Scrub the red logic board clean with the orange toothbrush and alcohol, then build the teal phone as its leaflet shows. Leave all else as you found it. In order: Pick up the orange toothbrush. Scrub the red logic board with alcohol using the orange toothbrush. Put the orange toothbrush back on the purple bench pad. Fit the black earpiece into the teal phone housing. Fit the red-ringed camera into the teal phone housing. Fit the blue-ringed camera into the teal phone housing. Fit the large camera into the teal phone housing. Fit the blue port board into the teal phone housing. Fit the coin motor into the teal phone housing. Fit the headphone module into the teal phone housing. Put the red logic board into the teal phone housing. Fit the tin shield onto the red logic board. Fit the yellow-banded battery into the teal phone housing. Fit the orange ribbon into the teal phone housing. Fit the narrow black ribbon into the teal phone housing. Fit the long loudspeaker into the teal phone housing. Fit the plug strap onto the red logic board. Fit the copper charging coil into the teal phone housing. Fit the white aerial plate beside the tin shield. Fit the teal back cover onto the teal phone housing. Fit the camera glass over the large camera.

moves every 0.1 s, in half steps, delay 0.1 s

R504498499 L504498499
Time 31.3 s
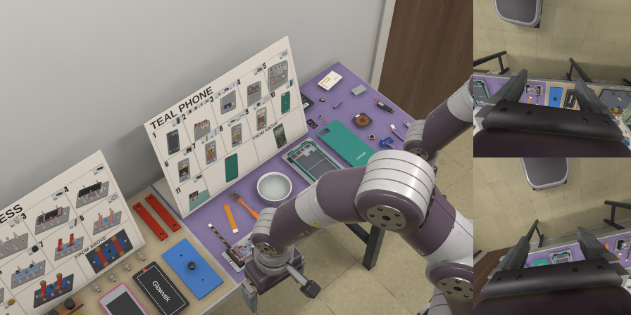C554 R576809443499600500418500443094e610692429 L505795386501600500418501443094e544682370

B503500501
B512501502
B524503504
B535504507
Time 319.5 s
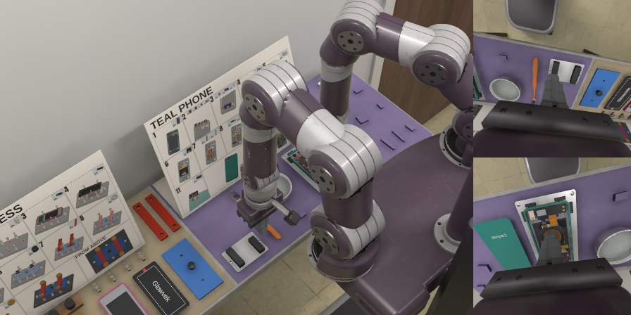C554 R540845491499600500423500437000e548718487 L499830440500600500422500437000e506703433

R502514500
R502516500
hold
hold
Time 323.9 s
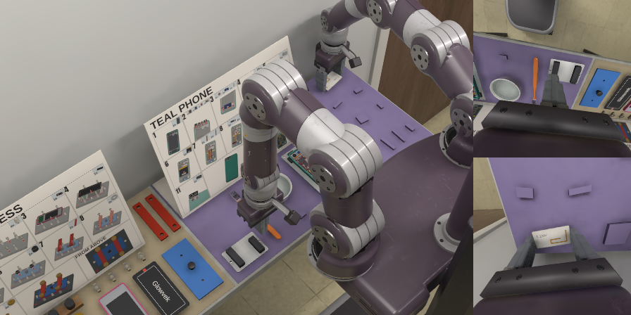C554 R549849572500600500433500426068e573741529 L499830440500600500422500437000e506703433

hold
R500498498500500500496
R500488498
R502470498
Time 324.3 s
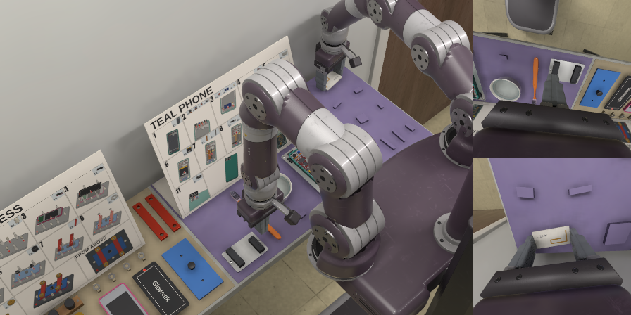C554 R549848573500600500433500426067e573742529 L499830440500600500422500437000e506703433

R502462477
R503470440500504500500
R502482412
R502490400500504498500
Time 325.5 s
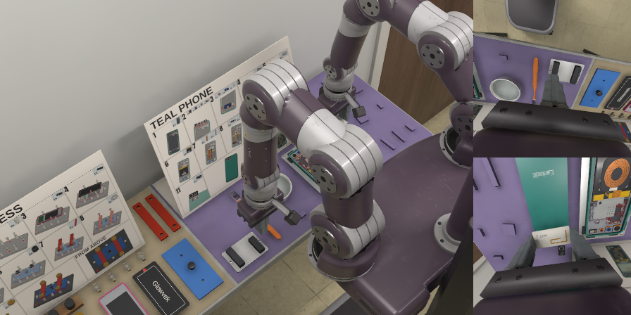C554 R546841523501600500426501432067e562717509 L499830440500600500422500437000e506703432

R435500427500506502500
R432500431498506502500
R444504441
R464514462498502500500
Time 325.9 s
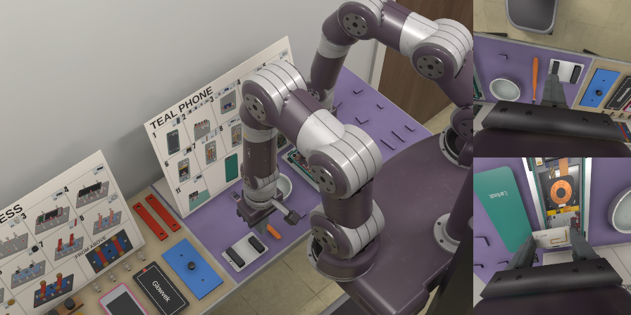C554 R532841508500600501423501436067e552717497 L499830440500600500422500437000e506703432

R482514481
R493508493
hold
hold
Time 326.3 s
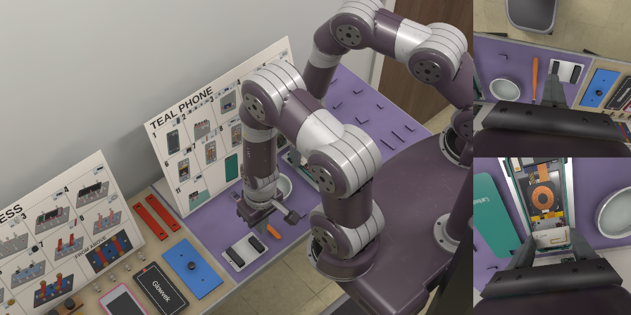C554 R529844504500600500423500436067e548720493 L499830440500600500422500437000e506703433

hold
hold
R504500499500500502500
R508502499
R507502497500502502500
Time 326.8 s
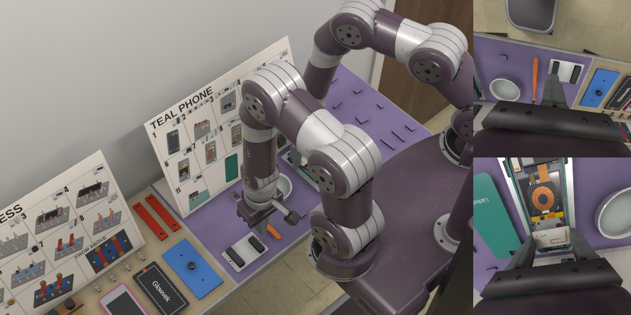C554 R529844504500600500423500436067e548720493 L499830440500600500422500437000e506703433

R506504497
hold
hold
hold
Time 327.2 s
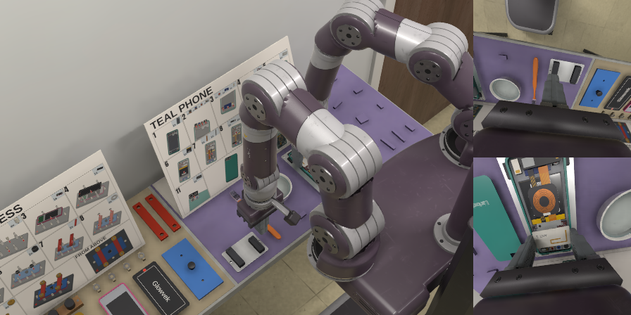C554 R530845504499600500423499437067e549720493 L499830440500600500422500437000e506703433

hold
hold
R502498500502500500510
R502498500502500500505
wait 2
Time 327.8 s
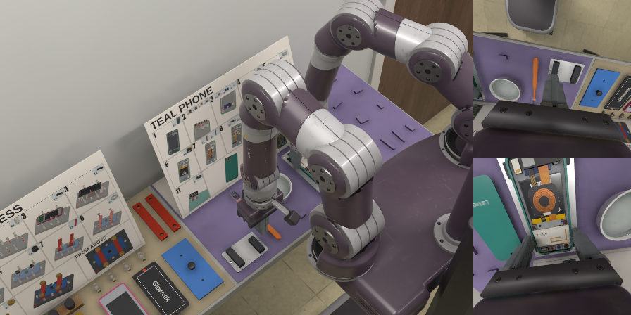C554 R530845504499600501423500437074e548720493 L499830440500600500422500437000e506703433

hold
R502494500
hold
R502496498
R502498498500500500463
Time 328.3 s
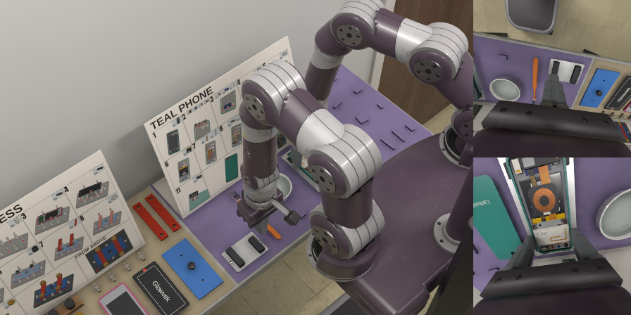C554 R530844504499600501423500437072e549720493 L499830440500600500422500437000e506703433

hold
R502500498500498500460
R502500498500498500460
R502502500500500502468
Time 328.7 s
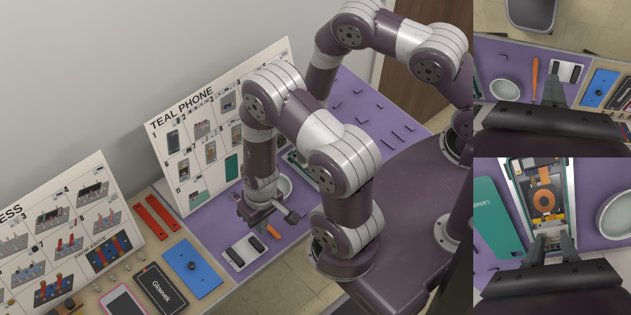C554 R530844503499600501423500436032e549720492 L499830440500600500422500437000e506703433

R502506500
R504506499
hold
hold
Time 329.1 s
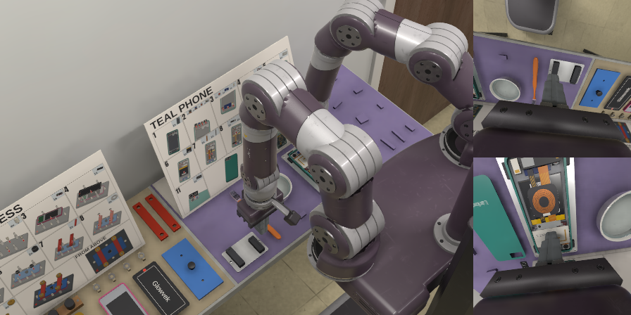C554 R530845503499600501423499436000e548720493 L499830440500600500422500437000e506703433

hold
R502506498
R502510498
R502514500
R502518500
hold
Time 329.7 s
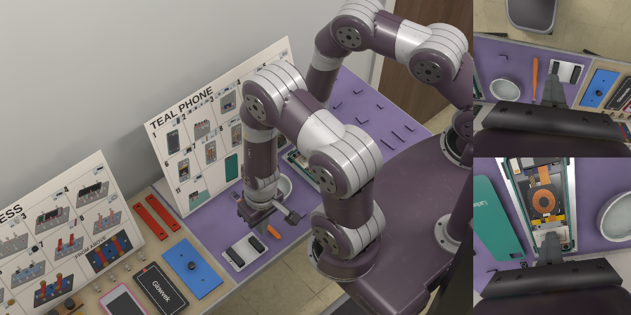C554 R530845503499600501423500436000e548721493 L500830440500600500422500437000e506703433

hold
hold
R504500499
R510484500500500500527
R538474505
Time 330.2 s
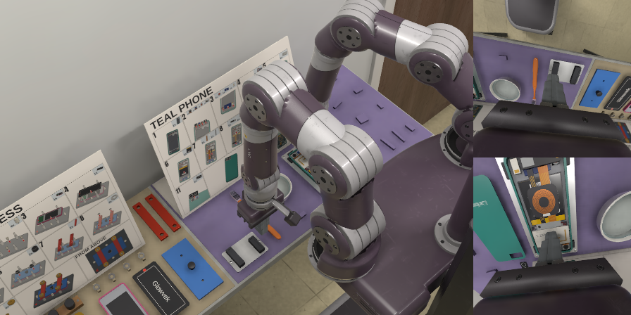C554 R530845503499600501423500436000e548721493 L499830440500600500422500437000e506703433

R569474508500500500540
R587484510500500498531
R592494513498500498532
R592498515
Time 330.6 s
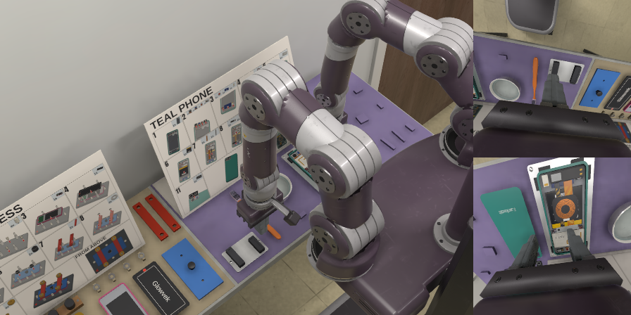C554 R542841505499600501423500436058e555715496 L499830440500600500422500437000e506703433

R584502513500500498506e535496544 Le502500500
R560508507
R533514504
R514512499
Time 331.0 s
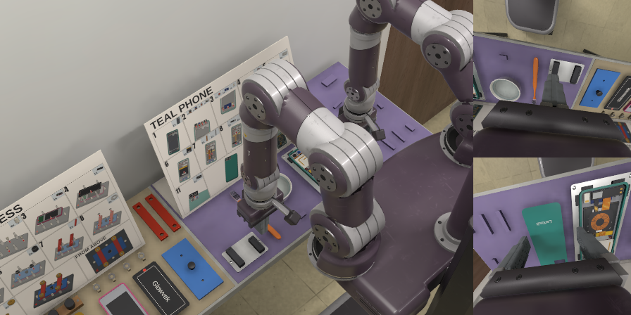C554 R559842508500600500423500436093e562714505 L499830440500600500422500437000e506703433

hold
hold
hold
hold
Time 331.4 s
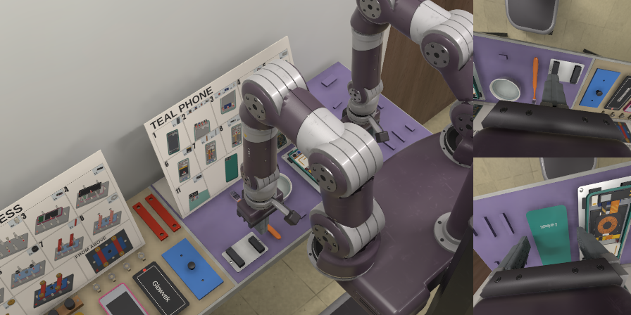C554 R560843508500600500423500436093e562716506 L499830440500600500422500437000e506703433

R506510499500500500492
R510522500
R508524499
R502518500
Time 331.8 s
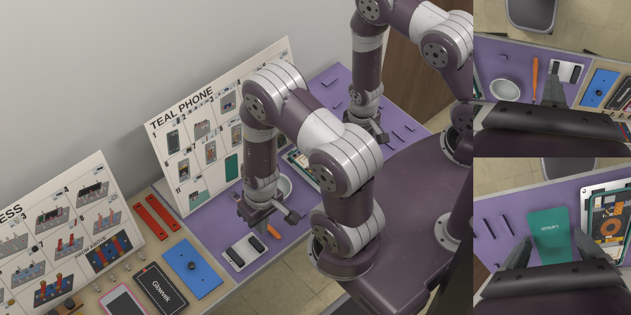C554 R561846508501600500423500436085e562718507 L499830440500600500422500437000e506703433

R500510500
R502502498
hold
hold
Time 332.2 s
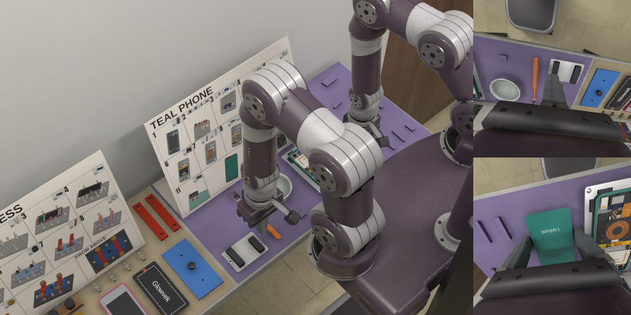C554 R561849508500600500423500436085e561721508 L499830440500600500422500437000e506703433

hold
R502498500500500502492
hold
R502500498500500500492
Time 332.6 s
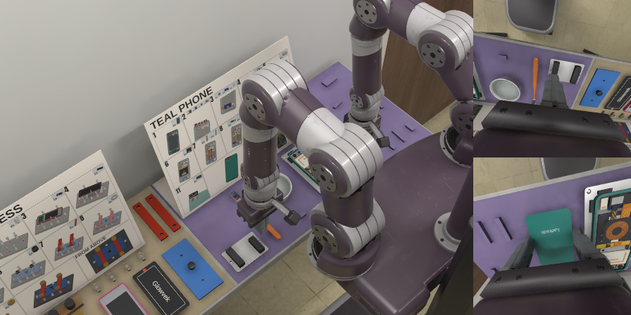C554 R562849508500600500423500436077e561721508 L499830440500600500422500437000e506703433

hold
hold
hold
R500490500
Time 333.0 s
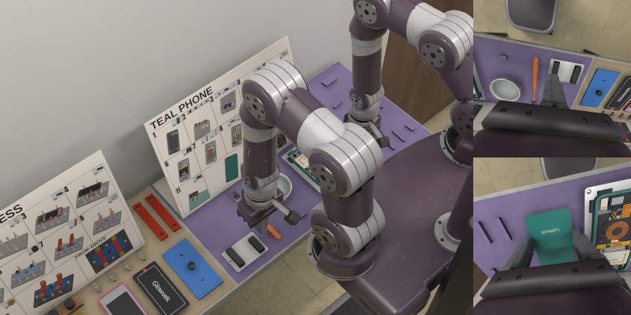C554 R562849508500600500423500436076e561721508 L499830440500600500422500437000e506703433

R500476500
R490468488
R470470469
R451478454
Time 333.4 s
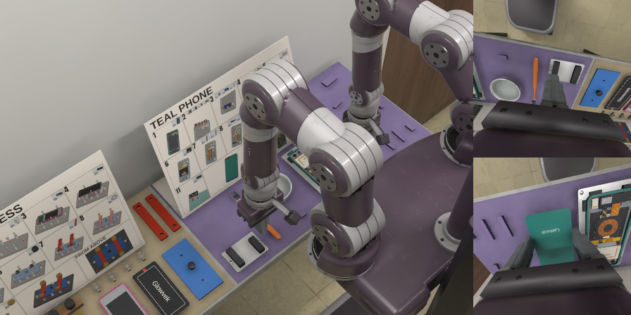C554 R560844507500600500423500436076e562717506 L500830440500600500422500437000e506703433

R439488446
R439494444
R441498444
R453504456
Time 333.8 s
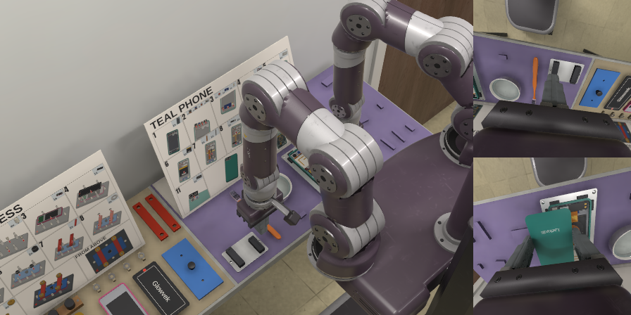C554 R547842495500600500423501436076e553714493 L499830440500600500422500437000e506703432

R471510475
R486512488
R495506497
hold
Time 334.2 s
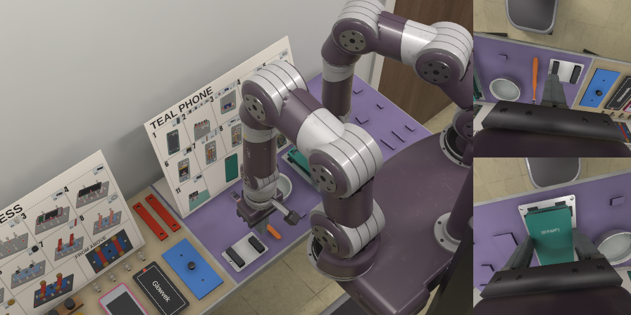C554 R541844489500600500423500436076e548717486 L499830440500600500422500437000e506703433

hold
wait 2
R502500498
R503502495
R503504495
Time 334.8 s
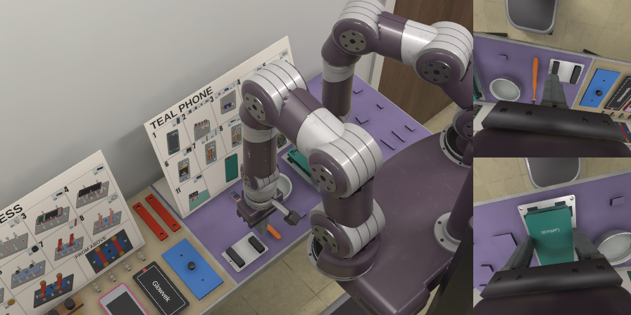C554 R541844489500600500423500436076e548717486 L499830440500600500422500437000e506703433

R504504497
R504502499
hold
hold
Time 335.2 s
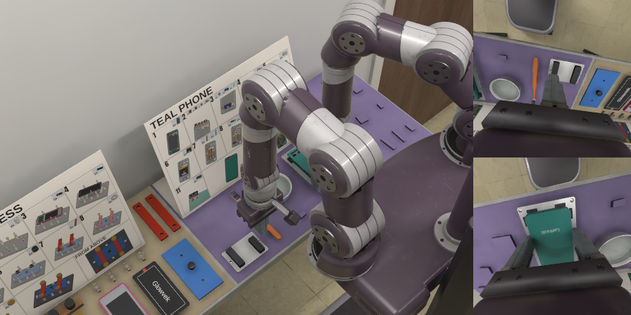C554 R541845489500600500423500436076e548718486 L499830440500600500422500437000e506703433

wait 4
R502500500
hold
hold
R502498500
hold
R502498500500500502510
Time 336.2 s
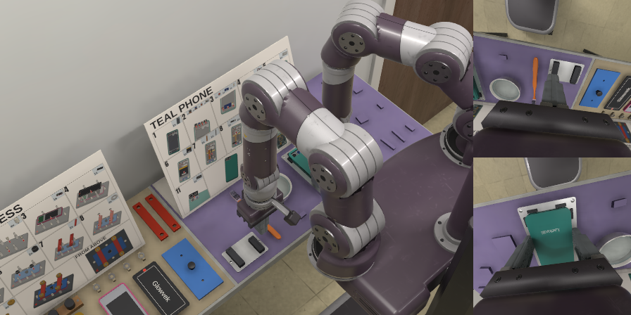C554 R541845489500600500423500436076e548718486 L499830440500600500422500437000e506703433

R502498500500500502506
hold
hold
hold
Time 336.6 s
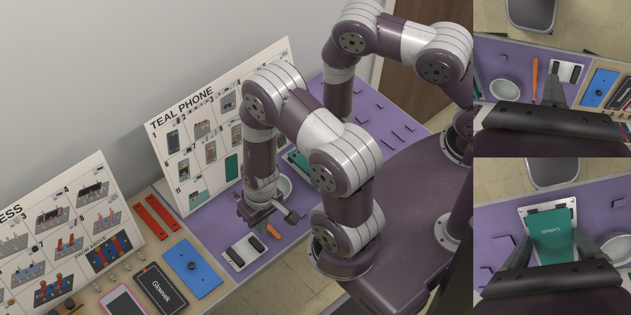C554 R542845489499600500423499436082e548718486 L499830440500600500422500437000e506703433

R502494500
R500490500
R497490505
R494496511500500500473
R490498514
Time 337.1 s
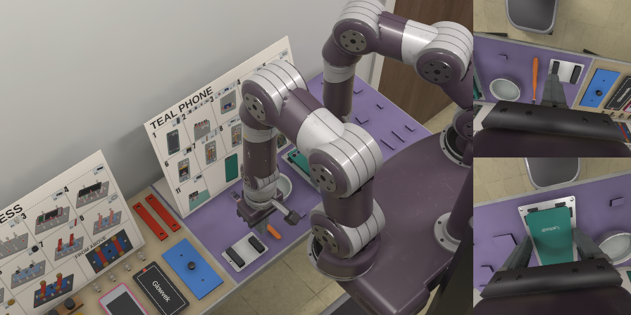C554 R541844489499600500423499436082e549716486 L499830440500600500422500437000e506703433

R488498514500500500460
R488498514500500500468
R489498516500500500466
R490500514
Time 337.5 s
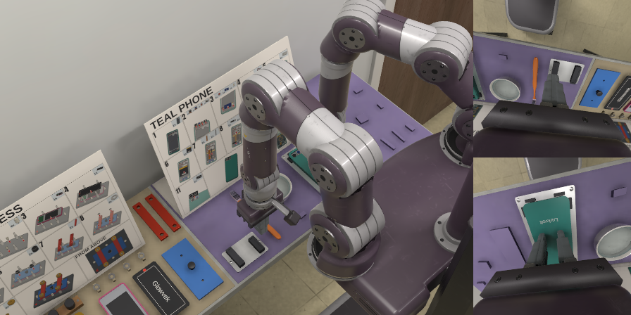C554 R538844493499600500423500436023e548717488 L499830440500600500422500437000e506703433

R492502512
R495504507
R500506502
R502504500
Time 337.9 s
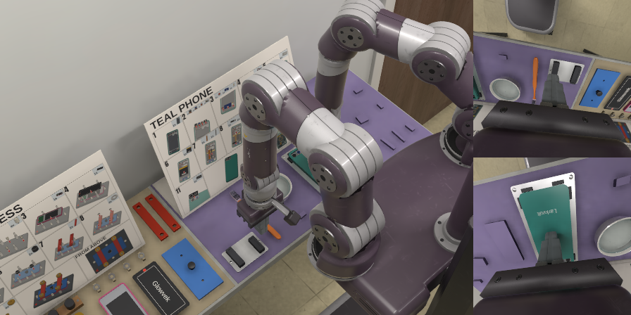C554 R536844495500600500423500436000e548718489 L499830440500600500422500437000e506703433

hold
hold
R502506498
R502512498
R502516498
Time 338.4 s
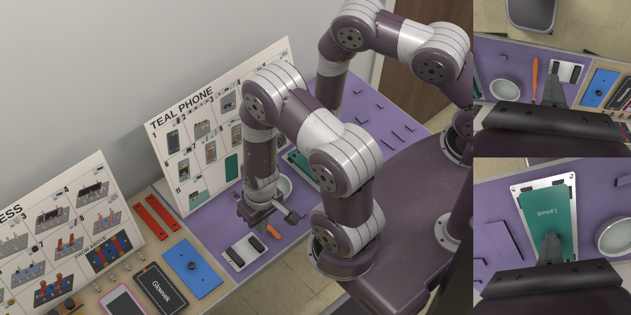C554 R536845495500600500423500436000e548718489 L499830440500600500422500437000e506703433

R502520500
hold
hold
hold
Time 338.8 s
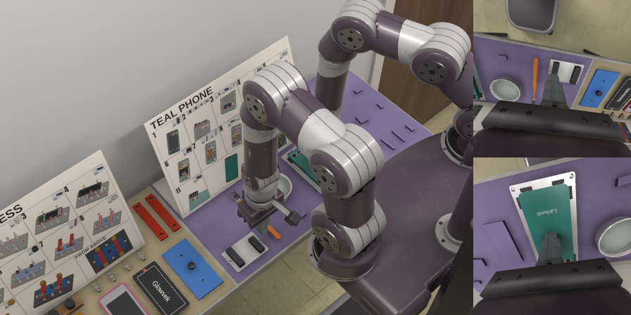C554 R536845495499600501423500436000e548719490 L500830440500600500422500437000e506703433

R502500500
R503482507498500500510
R503474540500502500500
R504476575500504500518
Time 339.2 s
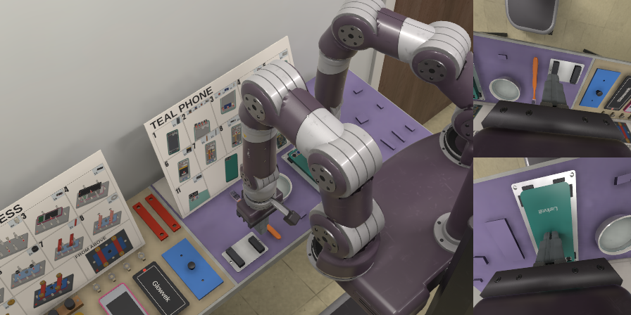C554 R536843497500600500423500436010e549717490 L499830440500600500422500437000e506703433

R507488592500504500500
R506496597500504500511
R504498597
R505500593502502500500
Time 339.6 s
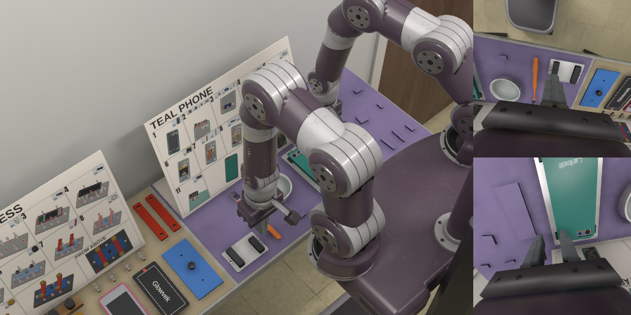C554 R537841517500600499421499439032e555717501 L499830440500600500422500437000e506703433

R504508566502502500500
R503514536502502500500
R501510516
R503502504502500500503
